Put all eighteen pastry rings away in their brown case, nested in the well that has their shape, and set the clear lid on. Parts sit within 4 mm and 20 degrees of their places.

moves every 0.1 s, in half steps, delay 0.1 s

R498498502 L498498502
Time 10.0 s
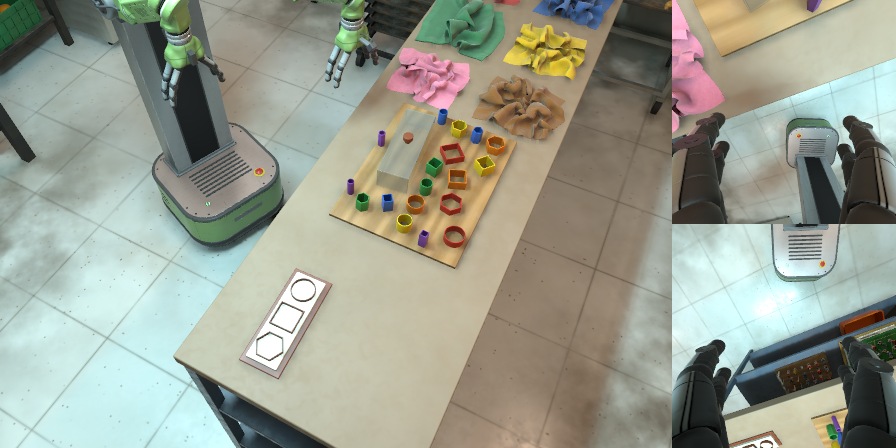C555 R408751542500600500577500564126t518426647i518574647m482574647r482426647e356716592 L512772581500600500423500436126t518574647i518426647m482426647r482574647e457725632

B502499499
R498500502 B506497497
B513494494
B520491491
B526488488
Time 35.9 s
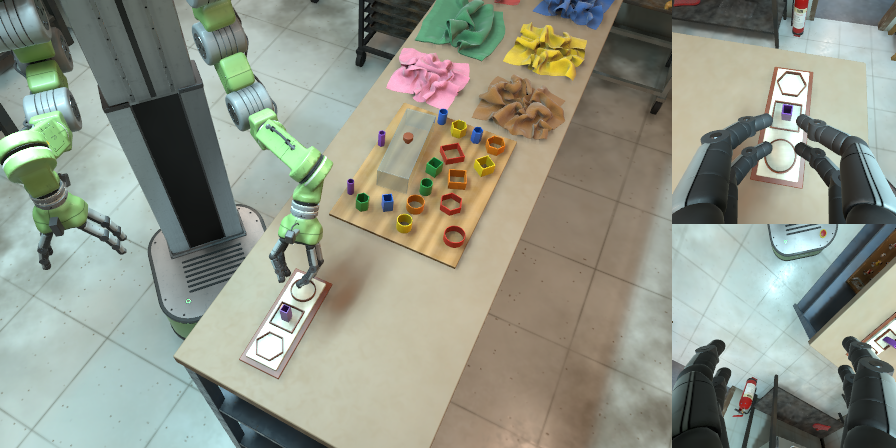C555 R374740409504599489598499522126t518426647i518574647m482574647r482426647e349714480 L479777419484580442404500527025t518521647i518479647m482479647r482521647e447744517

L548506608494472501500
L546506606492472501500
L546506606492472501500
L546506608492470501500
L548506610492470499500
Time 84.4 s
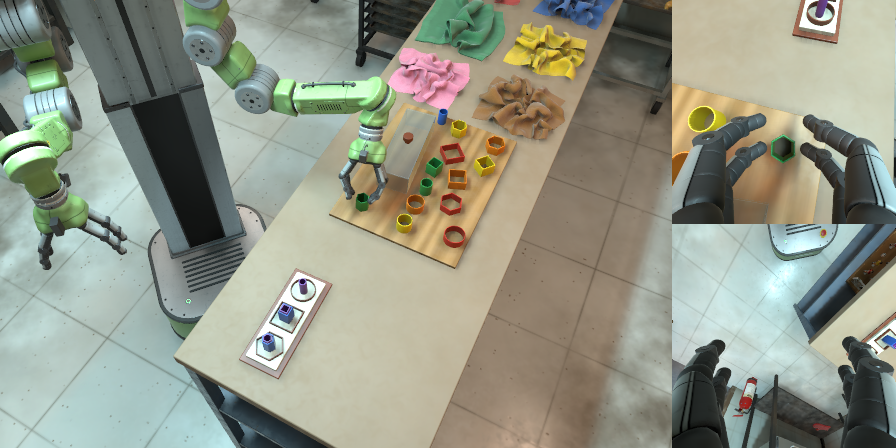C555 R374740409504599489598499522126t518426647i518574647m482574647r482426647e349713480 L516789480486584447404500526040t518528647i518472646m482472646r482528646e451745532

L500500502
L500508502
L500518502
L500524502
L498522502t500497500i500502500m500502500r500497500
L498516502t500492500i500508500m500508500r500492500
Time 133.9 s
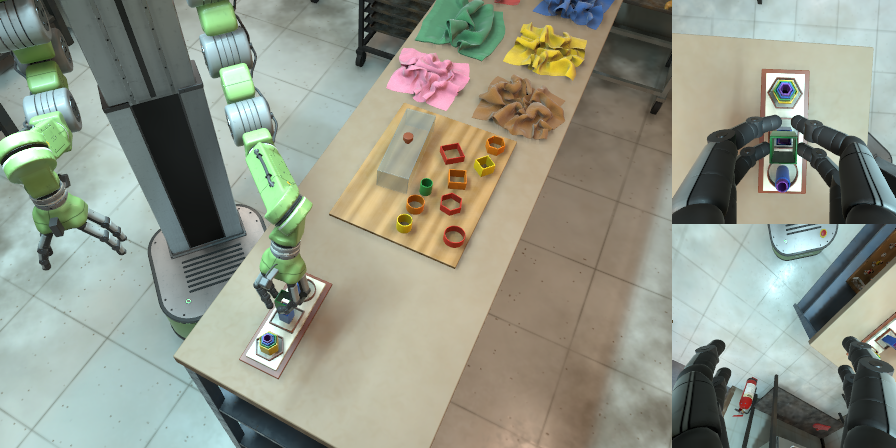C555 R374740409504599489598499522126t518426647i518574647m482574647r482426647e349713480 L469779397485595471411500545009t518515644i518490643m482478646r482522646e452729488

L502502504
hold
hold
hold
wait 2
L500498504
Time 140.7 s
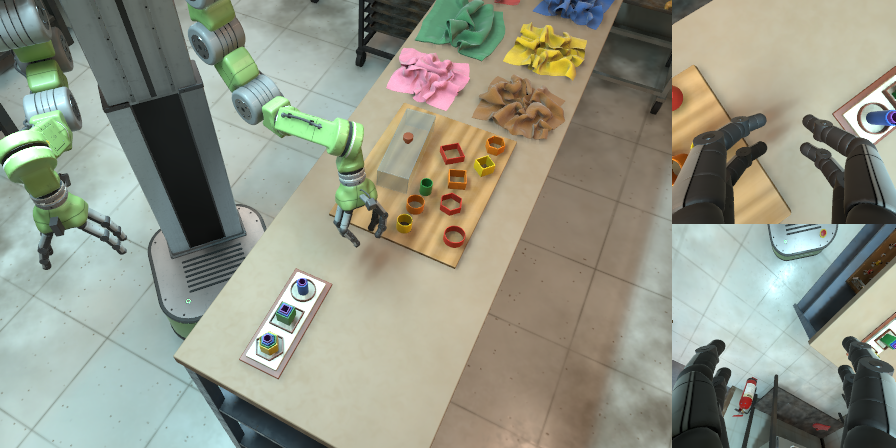C555 R374740409504599489598499522126t518426647i518574647m482574647r482426647e349713480 L520781448519592466413500450040t518528647i518472647m482472647r482528647e453741520

Re500498498 L568500574498458498500e508510515
L568500574498458498500
L570500574498460496500
L568502576500460496500
L568500576500458496500
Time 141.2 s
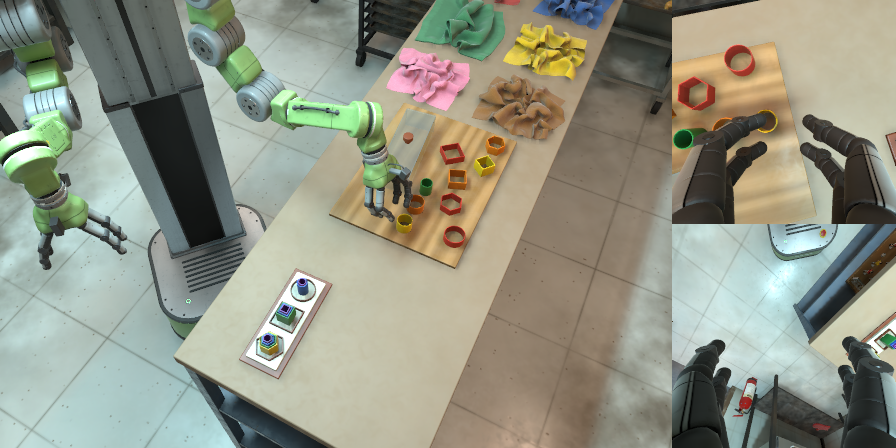C555 R374740409504599489598499522126t518426647i518574647m482574647r482426647e349713480 L539782467531591474436499423040t518528647i518472647m482472647r482528647e456742523

L568498574498458496500
L568500576498460498500
L566502574500460498500
L561510569500462496500
L552520558500468496500
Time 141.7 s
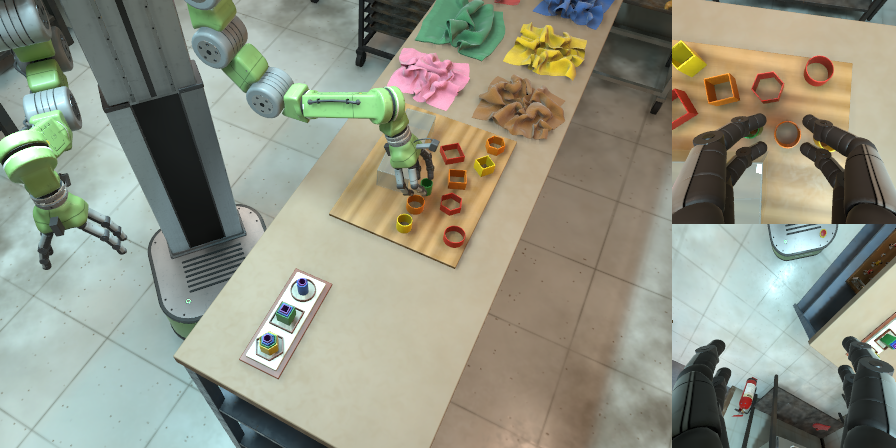C555 R374740409504599489598499522126t518426647i518574647m482574647r482426647e349713480 L557782487540591486468499405040t518528647i518472647m482472647r482528647e463741525

L533528542500478498500
L518530522500488498500
L505524509
L500510502500498498500
hold
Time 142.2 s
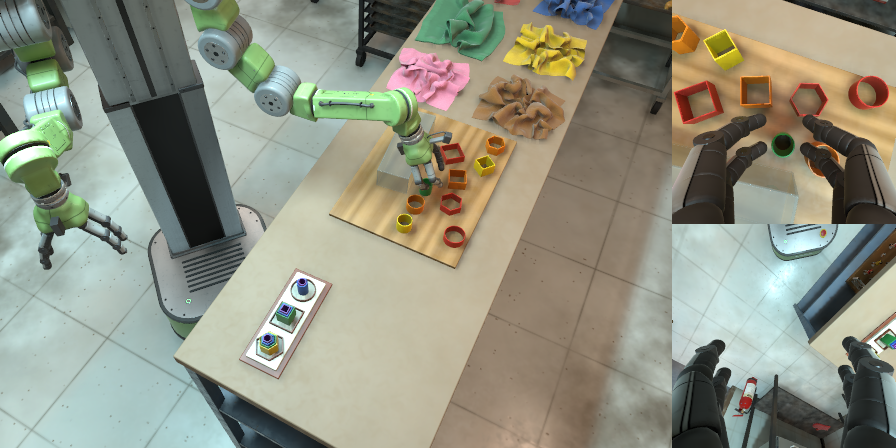C555 R374740409504599489598499522126t518426647i518574647m482574647r482426647e349713480 L564789494543590492482500402040t518528647i518472647m482472647r482528647e465741525

hold
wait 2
L498498502
L496498502
hold
hold
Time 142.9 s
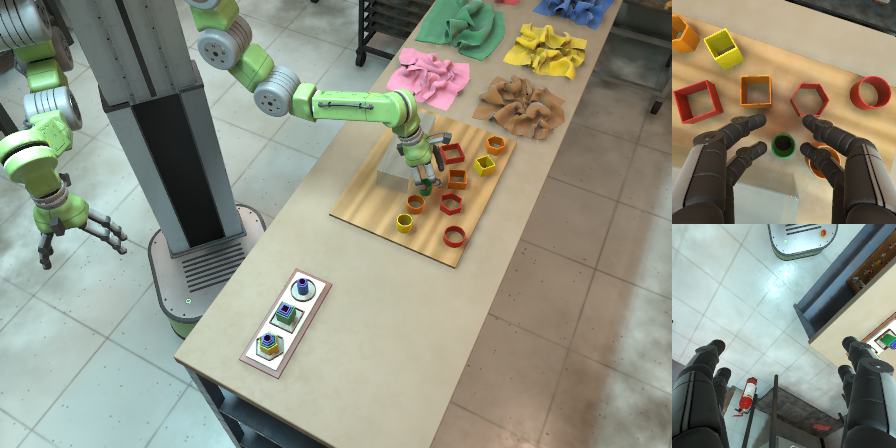C555 R374740409504599489598499522126t518426647i518574647m482574647r482426647e349713480 L564789494543590492482500402040t518528647i518472647m482472647r482528647e464741525

hold
L498514502
L498528502t500497500i500503500m500503500r500497500
L498528504t500491500i500509500m500509500r500491500
L498512502t500488500i500512500m500512500r500487500
Lt500498499i500503499m500503499r500496499
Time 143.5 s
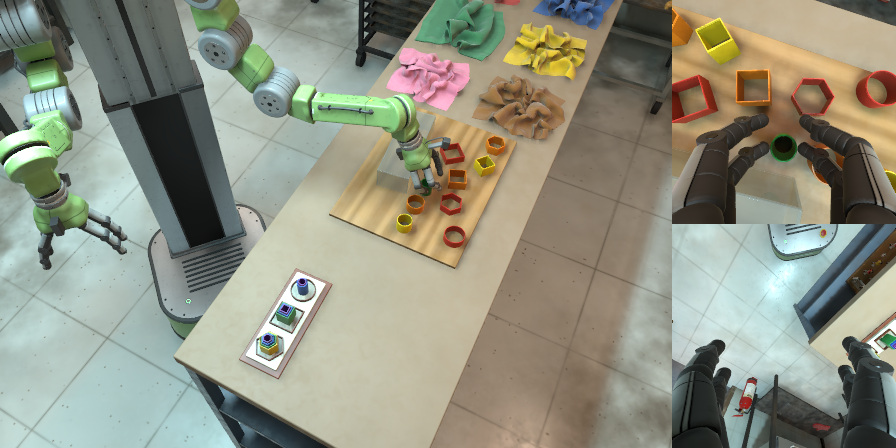C555 R374740409504599489598499522126t518426647i518574647m482574647r482426647e349713480 L564794495543590492482500402025t518520647i518479647m482477647r482523647e464742525

Lt500498498i500505498m500507497r500493497
L498502502t500496497i500508496m500512495r500488495
Li500509496m500514495r500487495
Lt500496499i500506498m500513496
hold
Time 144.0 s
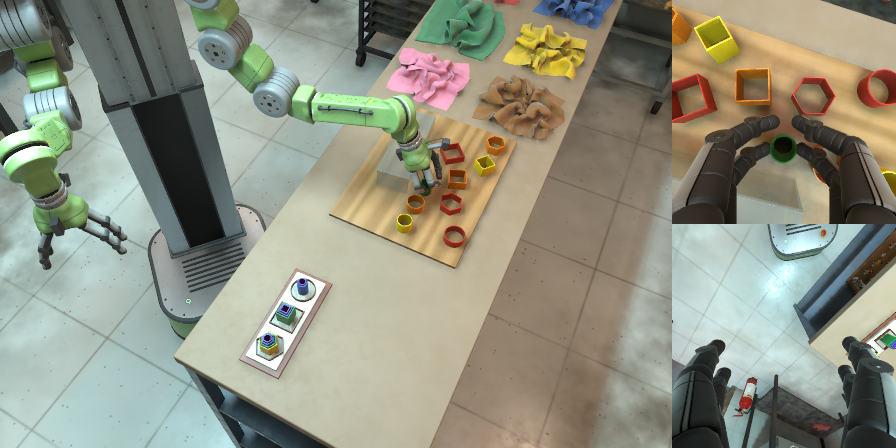C555 R374740409504599489598499522126t518426647i518574647m482574647r482426647e349713480 L564794495543590492482500402009t518514644i518489643m482478646r482522646e464742525

hold
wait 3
L498476502
L496450500
L494424495500502500500
L487410488500504500500
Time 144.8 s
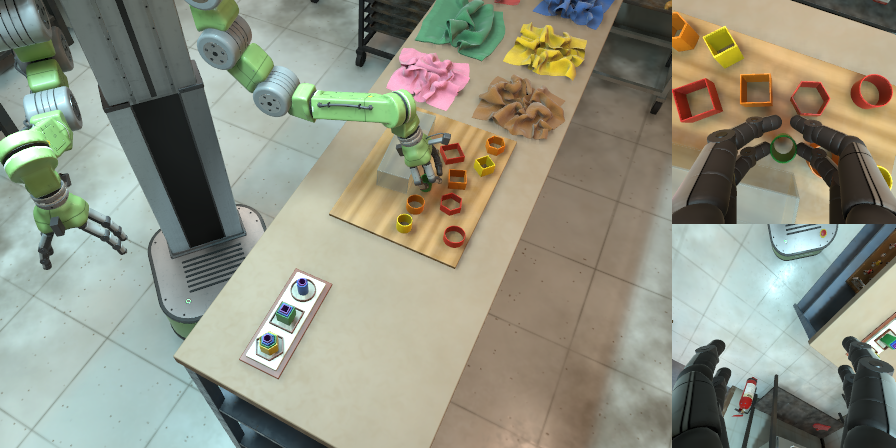C555 R374740409504599489598499522126t518426647i518574647m482574647r482426647e349713480 L563786494543590492482500402008t518514644i518490643m482478646r482522646e464741525

L469416472502508500500
L449438454502512500500
L433462438500516500500
L424482429500518500500e465510492
L420494426500520502500e463512492
